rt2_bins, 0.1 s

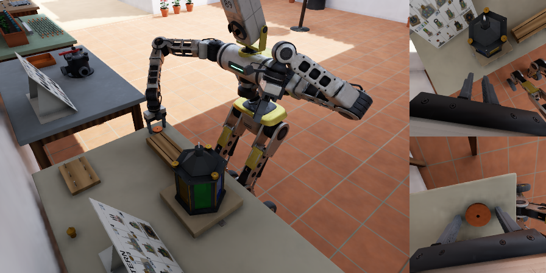R 403 -287 13, 0 0 -100, -100 -4 0, 76. L 347 340 388, 39 0 -92, -65 -71 -27, 20. Base. Camera 915 806 873, -48 -63 -62, -79 62 -1

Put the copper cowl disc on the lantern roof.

0 128 128 128 128 128 128 171 128 128 128 128 128 128 208 128 128 128
